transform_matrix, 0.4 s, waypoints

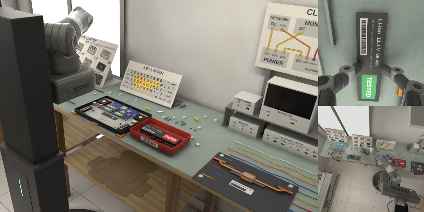R 541 543 32, 0 0 -100, -100 7 0, 37, tips 0 -31 176, 30 125 157, 0 29 178, -30 125 156. Base. Camera -566 -876 768, 74 50 -45, 59 -81 6
matrix: -0.066 -0.998 0.002 0.541 -0.998 0.066 0.000 0.543 0.000 -0.002 -1.000 0.032; gripper: 0.037; thumb: 0.000 -0.031 0.176; index: 0.030 0.125 0.157; middle: 0.000 0.029 0.178; ring: -0.030 0.125 0.156
base: 0.000 0.000 0.000

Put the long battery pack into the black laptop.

matrix: -0.066 -0.998 -0.001 0.540 -0.998 0.066 -0.001 0.542 0.001 0.001 -1.000 0.031; gripper: 0.016; thumb: 0.000 -0.023 0.176; middle: 0.000 0.022 0.178; ring: -0.030 0.125 0.157
